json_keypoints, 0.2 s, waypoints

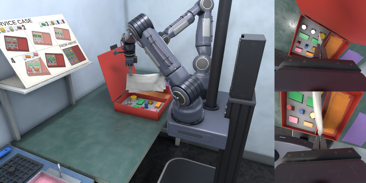R 299 -135 217, 4 -8 -100, 40 -91 9, 3. L 477 -56 219, 3 -8 -100, 40 -91 9, 2. Base. Camera -101 1014 657, 41 -81 -42, -90 -44 -3
{"right": {"points": [294.9, -125.3, 336.3, 294.9, -124.2, 215.8, 303.9, -144.8, 217.7]}, "left": {"points": [472.9, -46.3, 339.0, 481.4, -65.7, 220.4, 472.7, -45.5, 218.5]}, "base": [0.0, 0.0, 0.000]}

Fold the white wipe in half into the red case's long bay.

{"right": {"points": [290.4, -153.6, 335.2, 290.2, -153.7, 214.6, 297.4, -176.6, 217.0]}, "left": {"points": [474.1, -92.3, 337.5, 481.4, -114.7, 219.4, 475.1, -94.4, 217.1]}, "base": [0.0, -0.2, 0.000]}
